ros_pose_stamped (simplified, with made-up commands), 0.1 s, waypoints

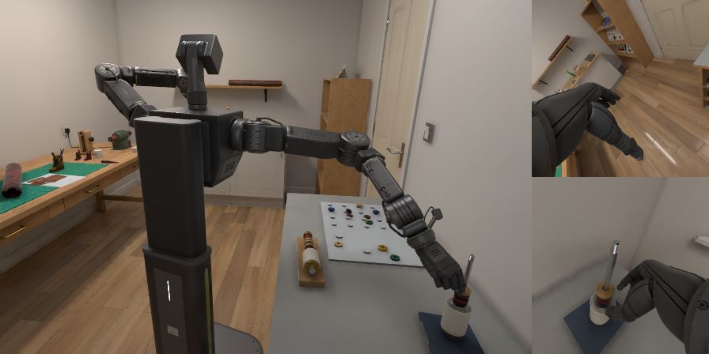R -89 -791 162, 23 -37 -90, -84 -54 1, 22, tips 13 14 105, 12 60 105, 6 37 57, -8 35 51, -18 34 46. L 443 264 433, 0 0 -100, -100 0 0, 81, tips 13 10 103, 18 -89 104, 3 -89 105, -11 -90 102, -24 -88 86. Base. Camera -818 -605 626, 88 36 -31, 38 -92 2
right_pose: {position: {x: -0.0891, y: -0.7910, z: 0.1619}, orientation: {x: 0.856, y: -0.465, z: 0.195, w: 0.112}}
right_gripper: {position: 0.0217}
right_thumb: {thumb_x: 0.0132, thumb_y: 0.0142, thumb_z: 0.1046}
right_index: {index_x: 0.0125, index_y: 0.0597, index_z: 0.1052}
right_middle: {middle_x: 0.0057, middle_y: 0.0373, middle_z: 0.0572}
right_ring: {ring_x: -0.0084, ring_y: 0.0350, ring_z: 0.0507}
right_little: {little_x: -0.0184, little_y: 0.0343, little_z: 0.0459}
left_pose: {position: {x: 0.4427, y: 0.2639, z: 0.4332}, orientation: {x: 0.708, y: -0.707, z: -0.001, w: 0.000}}
left_gripper: {position: 0.0806}
left_thumb: {thumb_x: 0.0126, thumb_y: 0.0103, thumb_z: 0.1033}
left_index: {index_x: 0.0178, index_y: -0.0890, index_z: 0.1043}
left_middle: {middle_x: 0.0034, middle_y: -0.0895, middle_z: 0.1053}
left_ring: {ring_x: -0.0106, ring_y: -0.0901, ring_z: 0.1021}
left_little: {little_x: -0.0237, little_y: -0.0878, little_z: 0.0858}
base: {forward: 0.0000, left: 0.0000, turn_left: 0.000}

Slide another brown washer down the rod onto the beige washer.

right_pose: {position: {x: -0.0640, y: -0.7664, z: 0.1632}, orientation: {x: 0.879, y: -0.420, z: 0.199, w: 0.102}}
right_gripper: {position: 0.0266}
right_thumb: {thumb_x: 0.0133, thumb_y: 0.0112, thumb_z: 0.1046}
right_index: {index_x: 0.0125, index_y: 0.0656, index_z: 0.1052}
right_middle: {middle_x: 0.0057, middle_y: 0.0373, middle_z: 0.0592}
right_ring: {ring_x: -0.0084, ring_y: 0.0350, ring_z: 0.0527}
right_little: {little_x: -0.0181, little_y: 0.0343, little_z: 0.0460}
left_pose: {position: {x: 0.4431, y: 0.2649, z: 0.4328}, orientation: {x: 0.708, y: -0.707, z: 0.000, w: 0.000}}
base: {forward: 0.0007, left: 0.0001, turn_left: -0.001}
